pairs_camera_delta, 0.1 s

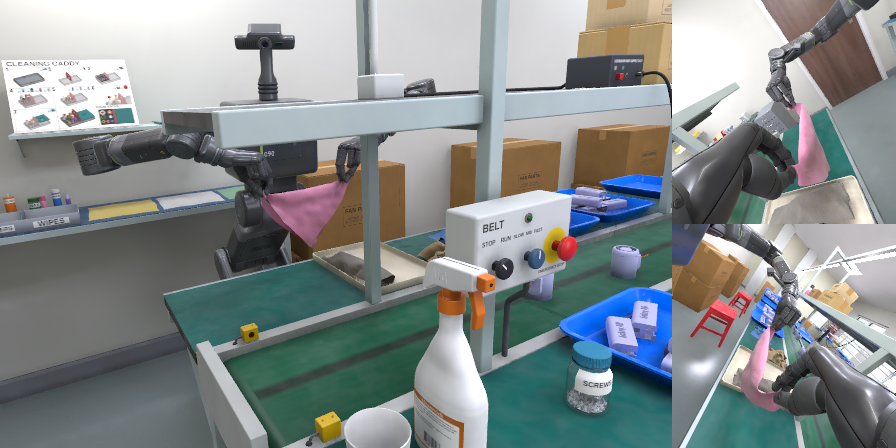R -183 -85 1164, 40 84 36, 86 -49 18, 0, tips 15 39 126, 25 50 126, 7 50 126, -10 43 56, -22 42 51. L 23 -128 1282, -23 97 1, 69 15 70, 0, tips 18 -36 123, 23 -50 124, 7 -45 125, -10 -43 56, -22 -42 51. Base. Camera 461, -5 -96 -27

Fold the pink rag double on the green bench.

R: position x=-33 y=+5 z=-10 rotation rx=+0.1 ry=-0.1 rz=+0.2 thumb thumb_x=+2 thumb_y=+22 thumb_z=-8 index index_x=-3 index_y=-10 index_z=-4 middle middle_x=-1 middle_y=-9 middle_z=-4 ring ring_x=+0 ring_y=+0 ring_z=+0 little little_x=+0 little_y=+0 little_z=+0 | L: position x=-30 y=+4 z=-10 rotation rx=-0.1 ry=-0.1 rz=+0.1 thumb thumb_x=-1 thumb_y=-13 thumb_z=-4 index index_x=-1 index_y=+6 index_z=-2 middle middle_x=-2 middle_y=+7 middle_z=-4 ring ring_x=+0 ring_y=+0 ring_z=+0 little little_x=+0 little_y=+0 little_z=+0 | base forward=+0 left=+0 turn_left=+0.0
